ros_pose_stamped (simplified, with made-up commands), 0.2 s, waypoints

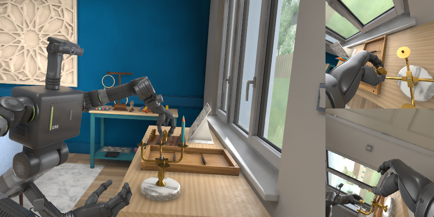R 584 -279 167, 11 90 42, 99 -15 5, 50, tips 15 14 125, 24 79 125, 6 79 125, -10 40 66, -21 39 59. L 576 128 236, 0 0 -100, -63 -78 0, 22, tips 15 -28 124, 24 -64 125, 6 -65 126, -10 -43 56, -22 -42 51. Base. Camera 939 -850 499, -36 92 -14, 93 37 5
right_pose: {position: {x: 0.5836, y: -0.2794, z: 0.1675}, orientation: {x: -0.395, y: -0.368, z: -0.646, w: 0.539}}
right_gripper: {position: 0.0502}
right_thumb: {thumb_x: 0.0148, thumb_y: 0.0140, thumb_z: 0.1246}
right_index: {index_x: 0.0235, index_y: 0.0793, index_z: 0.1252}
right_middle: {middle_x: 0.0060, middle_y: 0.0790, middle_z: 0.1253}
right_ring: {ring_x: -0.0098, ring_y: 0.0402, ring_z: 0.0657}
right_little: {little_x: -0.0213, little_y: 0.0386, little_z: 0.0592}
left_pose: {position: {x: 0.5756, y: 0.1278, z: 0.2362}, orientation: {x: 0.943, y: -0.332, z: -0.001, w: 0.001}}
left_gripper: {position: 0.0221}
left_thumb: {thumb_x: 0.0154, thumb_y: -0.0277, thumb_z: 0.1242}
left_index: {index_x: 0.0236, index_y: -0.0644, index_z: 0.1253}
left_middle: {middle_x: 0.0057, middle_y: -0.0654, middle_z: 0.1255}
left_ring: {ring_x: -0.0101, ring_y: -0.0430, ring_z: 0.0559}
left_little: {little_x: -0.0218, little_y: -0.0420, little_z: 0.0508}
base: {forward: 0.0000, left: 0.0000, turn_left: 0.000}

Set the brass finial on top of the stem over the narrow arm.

right_pose: {position: {x: 0.5836, y: -0.2795, z: 0.1677}, orientation: {x: -0.395, y: -0.369, z: -0.646, w: 0.538}}
right_gripper: {position: 0.0500}
right_thumb: {thumb_x: 0.0148, thumb_y: 0.0141, thumb_z: 0.1246}
right_index: {index_x: 0.0235, index_y: 0.0794, index_z: 0.1252}
right_middle: {middle_x: 0.0060, middle_y: 0.0789, middle_z: 0.1253}
right_ring: {ring_x: -0.0098, ring_y: 0.0410, ring_z: 0.0653}
right_little: {little_x: -0.0210, little_y: 0.0386, little_z: 0.0592}
left_pose: {position: {x: 0.5883, y: 0.0866, z: 0.2217}, orientation: {x: 0.943, y: -0.333, z: 0.002, w: 0.001}}
left_gripper: {position: 0.0074}
left_thumb: {thumb_x: 0.0151, thumb_y: -0.0387, thumb_z: 0.1212}
left_index: {index_x: 0.0222, index_y: -0.0586, index_z: 0.1241}
left_middle: {middle_x: 0.0058, middle_y: -0.0597, middle_z: 0.1236}
left_ring: {ring_x: -0.0102, ring_y: -0.0433, ring_z: 0.0558}
left_little: {little_x: -0.0211, little_y: -0.0411, little_z: 0.0513}
base: {forward: 0.0000, left: 0.0001, turn_left: 0.000}
